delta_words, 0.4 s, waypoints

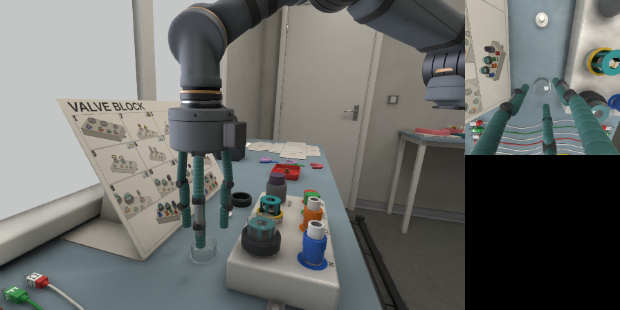R -42 208 359, 2 100 0, 87 -2 49, 61. Camera 269, 1 22 97, 100 -3 0

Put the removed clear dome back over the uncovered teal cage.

R down 40 tipleft 1
